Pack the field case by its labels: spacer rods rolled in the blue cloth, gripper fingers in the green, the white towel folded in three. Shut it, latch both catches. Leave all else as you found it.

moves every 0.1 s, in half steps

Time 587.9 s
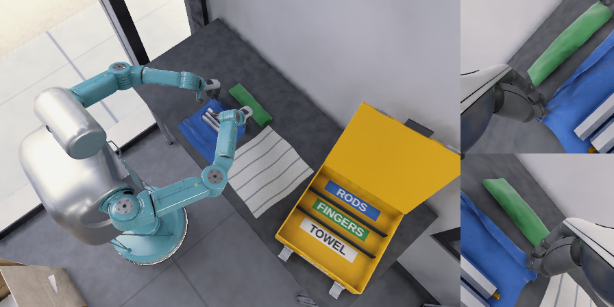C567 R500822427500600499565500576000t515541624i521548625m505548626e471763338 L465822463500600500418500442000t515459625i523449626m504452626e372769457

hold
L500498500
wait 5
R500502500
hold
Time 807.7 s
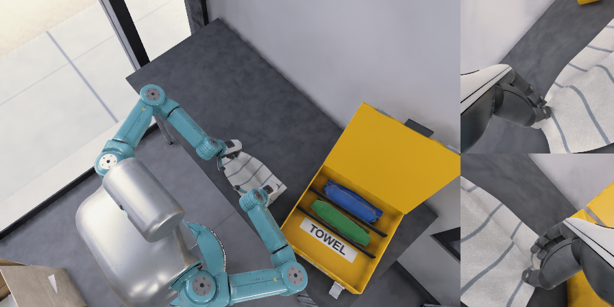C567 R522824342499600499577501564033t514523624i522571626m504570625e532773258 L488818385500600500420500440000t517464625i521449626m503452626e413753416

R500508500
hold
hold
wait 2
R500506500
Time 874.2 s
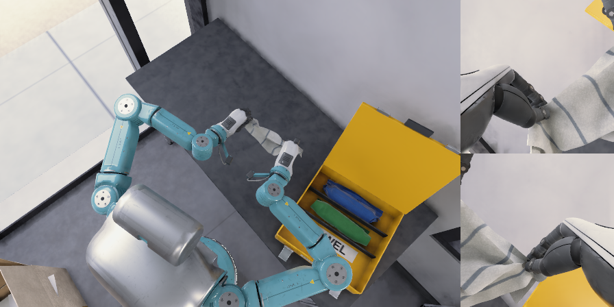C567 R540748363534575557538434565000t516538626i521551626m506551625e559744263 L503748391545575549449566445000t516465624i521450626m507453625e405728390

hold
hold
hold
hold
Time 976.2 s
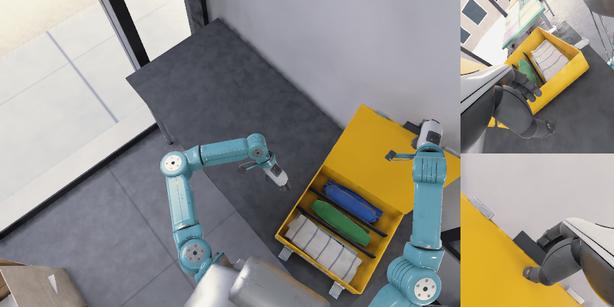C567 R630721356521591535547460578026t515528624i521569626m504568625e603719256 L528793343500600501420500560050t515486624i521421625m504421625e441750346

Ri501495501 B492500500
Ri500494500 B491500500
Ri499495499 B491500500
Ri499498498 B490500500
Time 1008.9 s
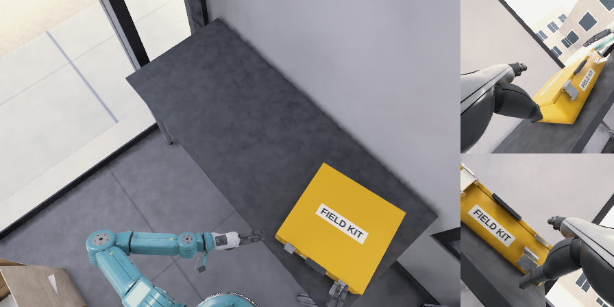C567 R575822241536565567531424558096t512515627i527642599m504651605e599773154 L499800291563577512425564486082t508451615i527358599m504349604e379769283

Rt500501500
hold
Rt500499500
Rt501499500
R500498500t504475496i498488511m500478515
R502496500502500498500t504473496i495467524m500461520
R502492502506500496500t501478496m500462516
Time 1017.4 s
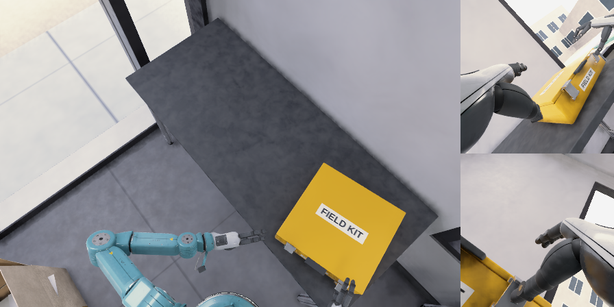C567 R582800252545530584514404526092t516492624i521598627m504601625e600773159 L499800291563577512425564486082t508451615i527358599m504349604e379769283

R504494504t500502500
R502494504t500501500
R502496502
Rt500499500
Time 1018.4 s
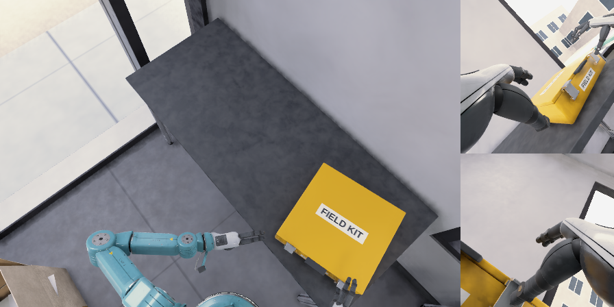C567 R582799252545530584514404526096t515490624i521600626m504604626e600772160 L499800291563577511425564486083t510474625i524376614m504375620e379769283

R491502483 L494496504t501524497i498511505m500509502
R491504481 L494496506t501512497
R491504481 L494496506
R491502483 L496498504i500501501
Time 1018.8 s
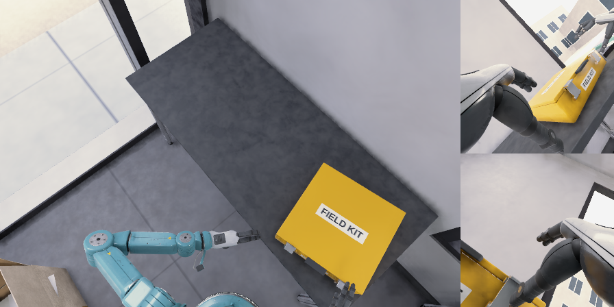C567 R580800248545530584514404526096t515488623i521604625m504606625e600773157 L498800293563577511425564486096t514511623i521394624m505393625e378767282

R493502486 L496498502
R495502488502500500500 L496498504
R496502492
hold
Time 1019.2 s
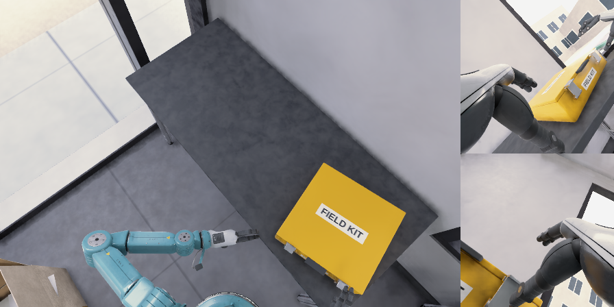C567 R579800246545529584514404526096t515488623i521604625m504606625e599773156 L497799293563576511425564486096t515512623i521394624m505393625e377766282

hold
hold
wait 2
B493500500
B479500500
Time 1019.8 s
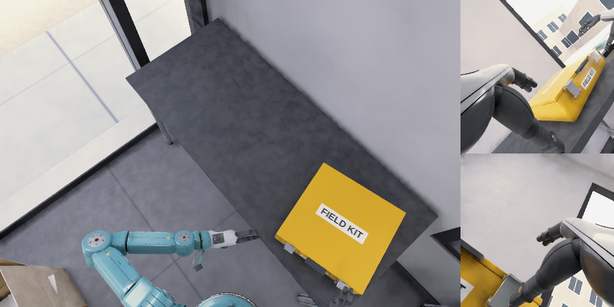C567 R578801245545529584514404526096t515488623i521604625m504606625e599773155 L496800292563577511425564486096t515512623i521394624m505393625e376766281

R496498496500500500500 B464500500
B453500500
B450500500
B454500499
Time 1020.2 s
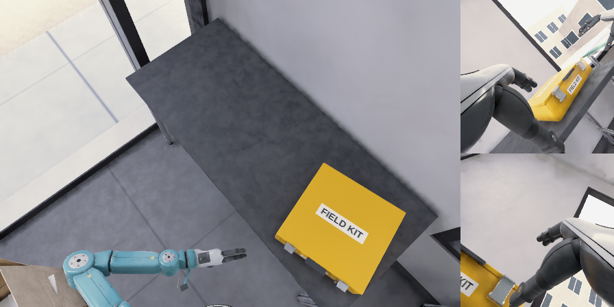C567 R565800227545529584514404526096t515488623i521604625m504606625e587773140 L483799275563576512425564486096t515512623i521394624m505393625e365766266

B464500499
B480500500
hold
hold
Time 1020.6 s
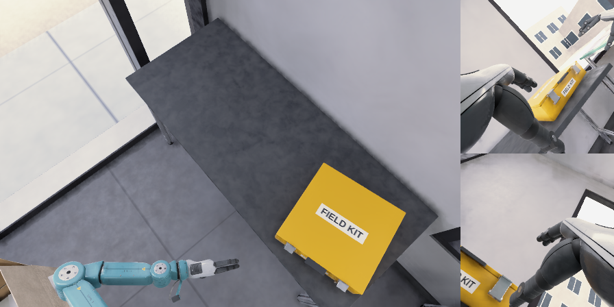C567 R561800221545529584514404526096t515488623i521604625m504606625e581773131 L479799269563576512425564486096t515512623i521394624m505393625e359766258

hold
L498498498
hold
hold
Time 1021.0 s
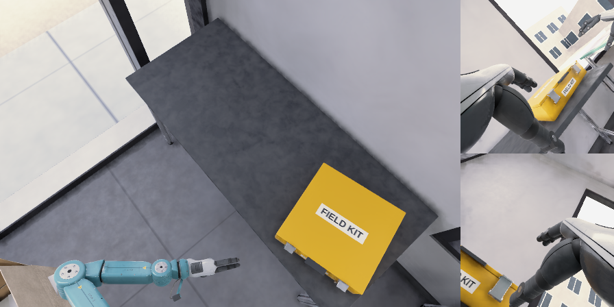C567 R561800222545529584514404526096t515488623i521604625m504606625e581773132 L479799269563576511425564486096t515512623i521394624m505393625e359766259

hold
hold
hold
hold
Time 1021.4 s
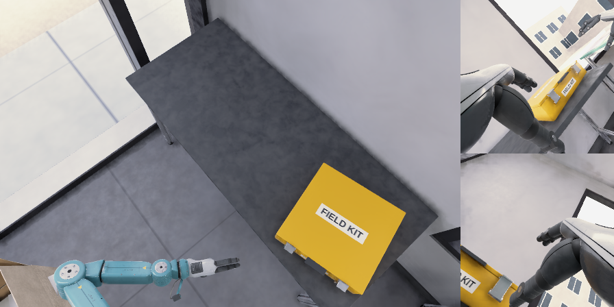C567 R561800222545529584514404526096t515488623i521604625m504606625e581773132 L479799269563577511425564486096t515512623i521394624m505393625e359766258

hold
hold
hold
hold
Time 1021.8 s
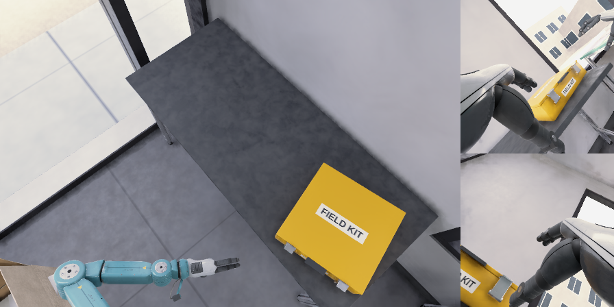C567 R561800222545529584514404526096t515488623i521604625m504606625e581773132 L479799269563577511425564486096t515512623i521394624m505393625e359766258

hold
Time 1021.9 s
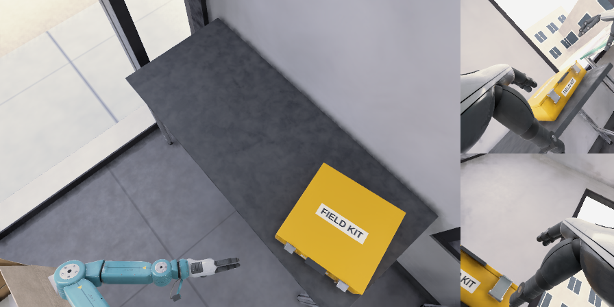C567 R561800222545529584514404526096t515488623i521604625m504606625e581773132 L479799269563577511425564486096t515512623i521394624m505393625e359766258

hold
hold
hold
hold
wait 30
done
